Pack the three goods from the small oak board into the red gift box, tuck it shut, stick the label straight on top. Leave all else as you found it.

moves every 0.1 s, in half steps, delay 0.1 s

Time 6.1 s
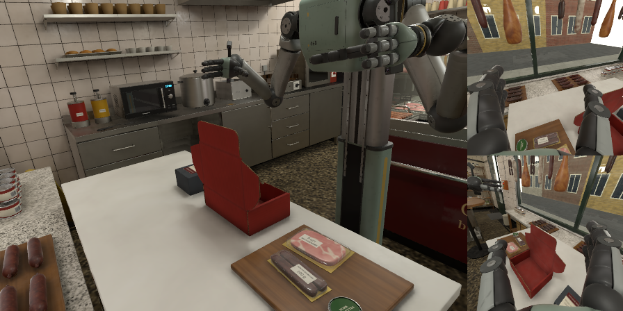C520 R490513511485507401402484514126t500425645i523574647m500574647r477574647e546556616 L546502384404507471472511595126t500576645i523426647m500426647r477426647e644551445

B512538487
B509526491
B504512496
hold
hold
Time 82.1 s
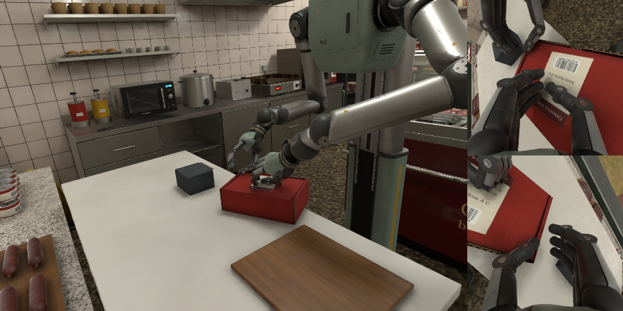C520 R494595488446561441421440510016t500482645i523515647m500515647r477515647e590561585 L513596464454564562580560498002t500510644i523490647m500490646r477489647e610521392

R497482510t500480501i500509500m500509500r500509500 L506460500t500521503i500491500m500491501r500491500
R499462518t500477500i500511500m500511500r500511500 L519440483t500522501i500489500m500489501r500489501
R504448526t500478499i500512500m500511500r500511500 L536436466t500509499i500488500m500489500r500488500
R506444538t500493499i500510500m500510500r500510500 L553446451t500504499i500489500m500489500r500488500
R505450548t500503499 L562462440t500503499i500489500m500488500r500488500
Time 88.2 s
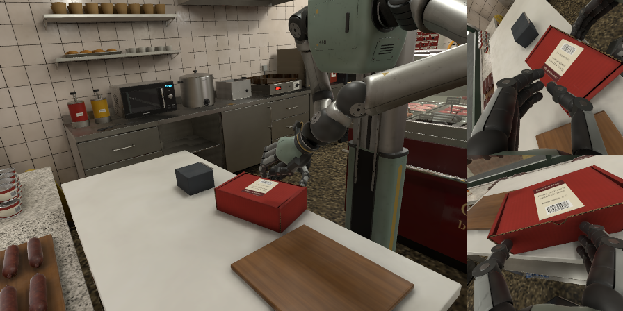C520 R532606470439542433433518572110t500435645i523563646m500563646r477563646e601558588 L513578438448564556581559507003t500511645i523490647m500490647r477490646e620507384

R482498465500526500500 L429534516500490500500e439538520
R482498471500522500500 L441532512498492500500
R487498479500518502500e502502444 L457528511498494502500
R491498487500514500500e496502462 L473520510
L490508507
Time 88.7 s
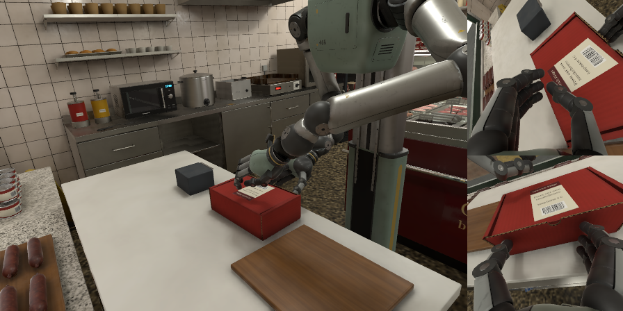C520 R528606463428542445447518583110t500435645i523563646m500563646r477563646e604558573 L498587441445564553580559512003t500511645i523490647m500490647r477490646e609515388

hold
hold
hold
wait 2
L500498502
L500496502
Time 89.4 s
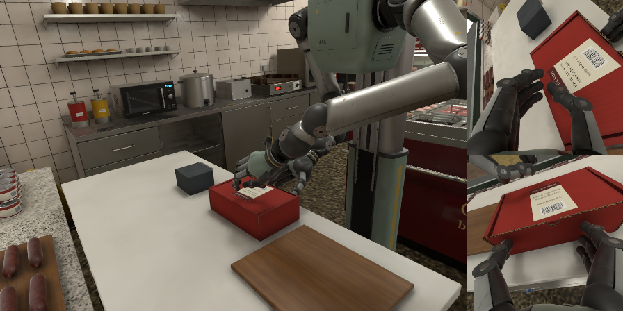C520 R527606462427543446448518584110t500436645i523563646m500563646r477563646e604558571 L498587441444564553580559512003t500511645i523490647m500490647r477490646e608516389

L500496502
hold
hold
L493512510500504500500
L483524517500508500500
L481534517500510500500
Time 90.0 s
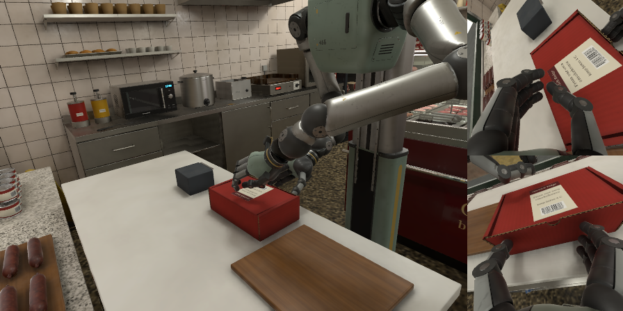C520 R527606462427542446448518584110t500436645i523563646m500563646r477563646e604558571 L496589442445564554580559511003t500511645i523490647m500490647r477490646e604517390

L485538513500510498500
L493534510
L502522508
L525514520
L547514539t500503501r500501500
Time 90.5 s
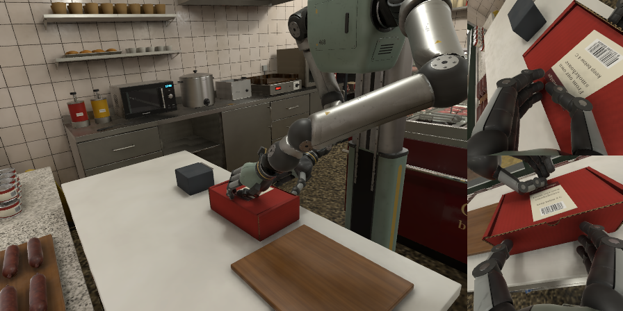C520 R527606462427542446448518584110t500436645i523563646m500563646r477563646e604558571 L494596445448564557580559507001t500508644i523490647m500490647r477488647e601520393

L562510554t500505502r500504499
L566508556t500507503
L568508556500500498500t500508503r500508498e540502494
L561504550t500509503r500509497
L537490522t500509503r500509497
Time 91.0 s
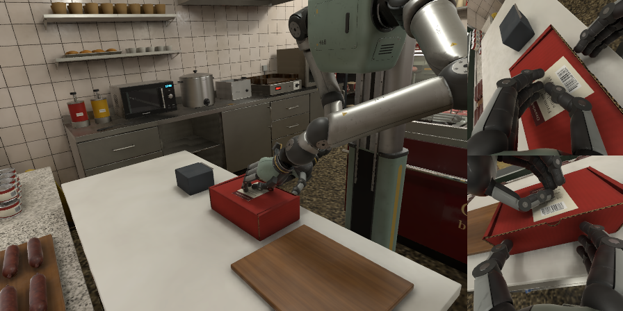C520 R527606462427542446448518584110t500435645i523563646m500563646r477563646e604558571 L507596456448564557580560506000t500508643i523490647m500490647r477485648e610521392

L509478491t500509503r500508497
L475474459r500503499
L454484441t500499500r500498501
L445494427t500496499r500496501
L449502427r500497501
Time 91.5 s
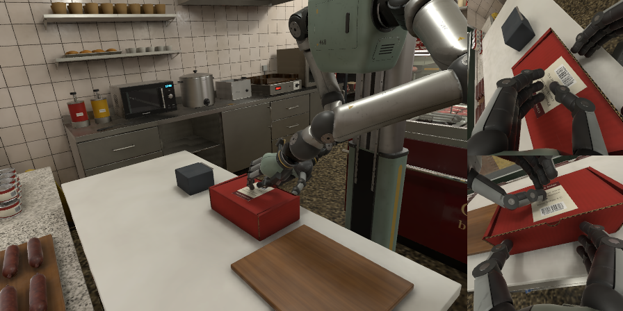C520 R527606462427542446448518584110t500436645i523563646m500563646r477563646e604558571 L506593451449564557581559506008t500516646i523490647m500490647r477493645e611518390

L465512448
L480518475
L494518494
L504516504
L525514520
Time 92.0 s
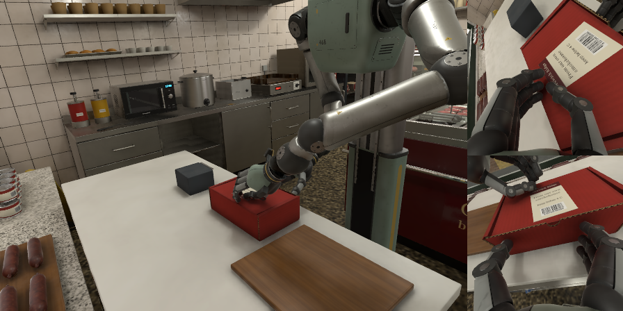C520 R527606462427542446448518584110t500436645i523563646m500563646r477563646e604558571 L498595439448564557580559506002t500510644i523490647m500490647r477490646e604519391

L547514541
L564510556t500505502e542500491
L570508560t500507503r500505499
L568508558t500508503r500507498
L557504553t500508503r500507498
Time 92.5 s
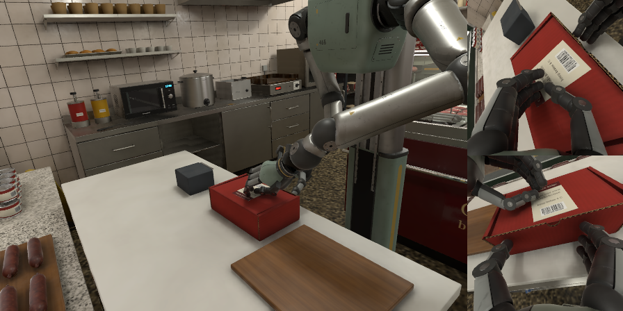C520 R527606462427542446448518584110t500436645i523563646m500563646r477563646e604558571 L508596448448564556580560506000t500507643i523490647m500490647r477485648e612519390

L524490539t500509503r500508498
L485476521t500509503r500507498
L446476497t500506502r500502499
L419484479t500499500r500498500
L402494476t500496499r500497501
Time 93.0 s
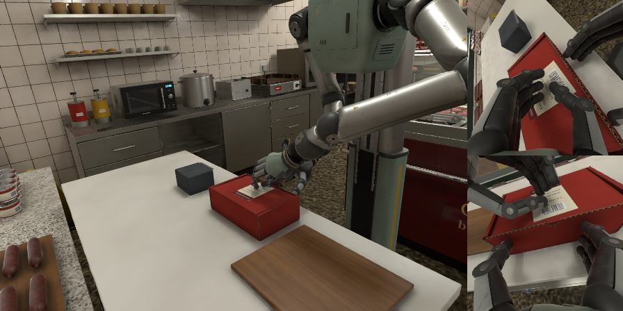C520 R527606462427542446448518584110t500436645i523563646m500563646r477563646e604558571 L509593455448564557581559506008t500516646i523490647m500490647r477493646e613519390

L401504484e411506526
L429512488
L467516490
L494516494
L508516503
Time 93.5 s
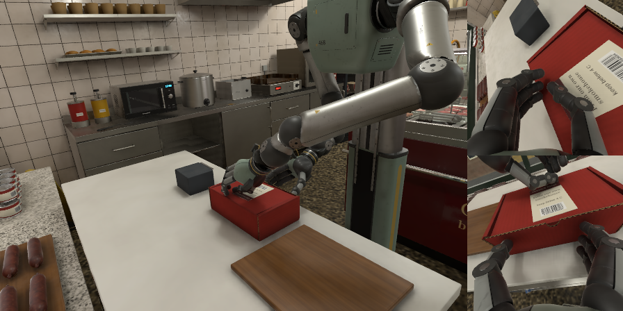C520 R527606462427542446448518584110t500436645i523563646m500563646r477563646e604558571 L489595449449564557581559506003t500511645i523490647m500490647r477490647e595521396

L527514522
L547512539
L564510554t500506502
L568510558t500507503r500506498
L568508558t500508503r500508497
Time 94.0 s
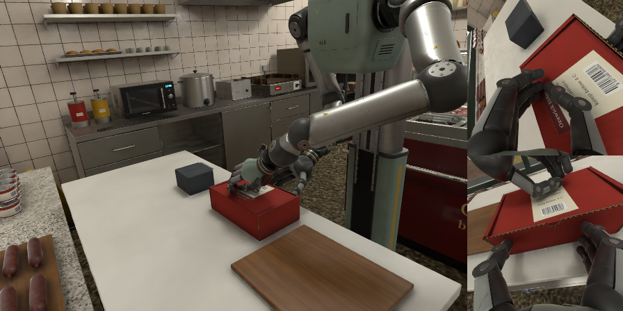C520 R528606462427542446448518584110t500436645i523563646m500563646r477563646e604558571 L496596455448564557580560507000t500507643i523490647m500490647r477485648e601523395

Ri500500501 L561508552t500509503r500508497
L540508532t500509503r500508497
L519508515t500510503r500508497
Lt500510504
Lt500510504r500507498
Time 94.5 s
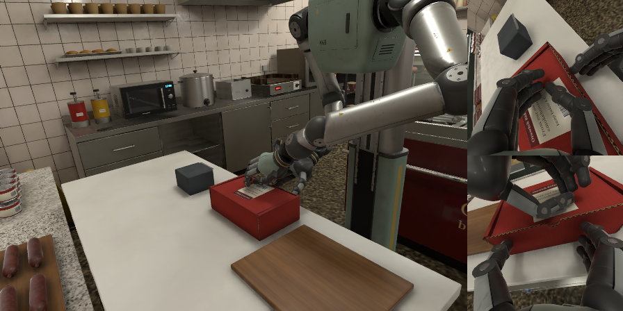C520 R528606462427542446449518584110t500436645i523563647m500563646r477563646e604558571 L507596465448564557580560507002t500509644i523490647m500490647r477488647e609525394

R502500504 L508504505t500513504i500498500m500498500r500505498
R513498519 L508482503t500517503i500494500m500494500r500500498e499484490
R524494539500498500500 L510454497t500522503i500491500m500491500r500495499
R514480559500494500500 L522436475t500522501i500489500m500489500r500487501
R490466571500492500500 L541438449t500509499i500489500m500489500r500484502
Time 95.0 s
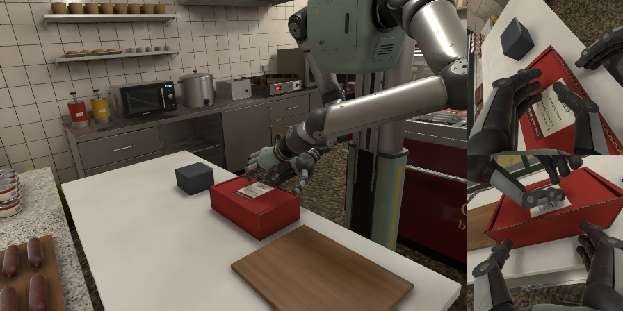C520 R531606467428543446448518583110t500436645i523563647m500563646r477563646e606558575 L508590464448564557581559506024t500525647i523483647m500483647r477488645e609521392

R469456576500490502500 L551450425t500504498i500489500m500489500r500485501
R456452571500488502500e458496591 L555464416t500503498i500489500m500489500r500486500
R450450569500486500500 L556470410t500503499i500492500m500492500r500491500
R448450567500486500500 L557472412
R450450569500488500500 L559472412
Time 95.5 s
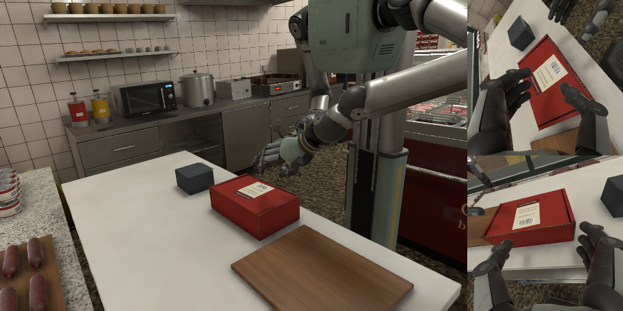C520 R519592488435543437438517576110t500436645i523563647m500563646r477563646e596555604 L523578439449565556581559506049t500534645i523468647m500468647r477468646e629504383

R454454567498490500500 L557472418
R460460559498490500500 L550474427
R471470544500492500500 L537480444
R482482525 L522488467
hold
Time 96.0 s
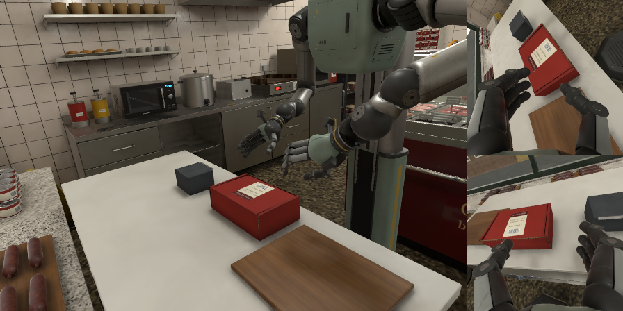C520 R510583501440543432432518571110t500436645i523563647m500563646r477563646e585549620 L535573422449564557581559506050t500535645i523467647m500467647r477467646e641493382

hold
hold
hold
hold
hold
L500498506
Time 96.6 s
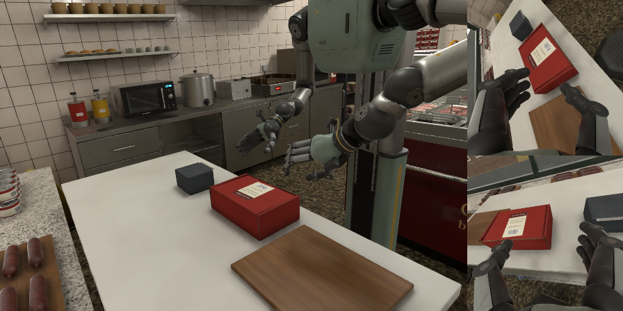C520 R510583501440543433432518571110t500436645i523563647m500563646r477563646e585549620 L535573422449564557581559506050t500535645i523467647m500467647r477467646e641493382

hold
hold
hold
hold
hold
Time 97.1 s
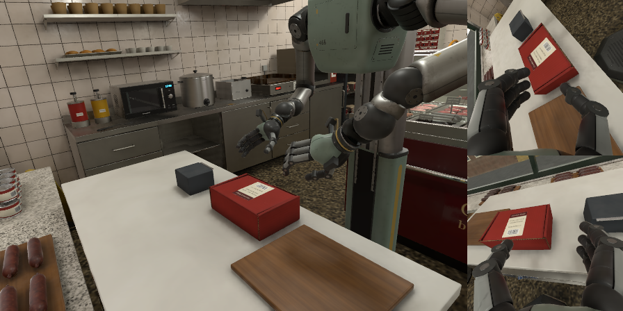C520 R510583501440543433432517571110t500436645i523563647m500563646r477563646e585549620 L535573422449564557581559506050t500535645i523467647m500467647r477467646e641493382

hold
hold
hold
hold
hold
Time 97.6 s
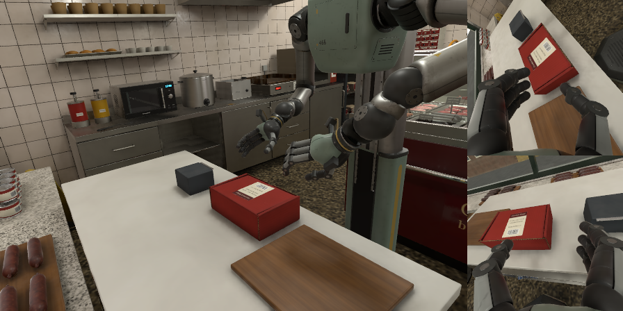C520 R510583501440543433432518572110t500436645i523563647m500563646r477563646e585549620 L535573422449564557581559506050t500535645i523467647m500467647r477467646e641493382

done
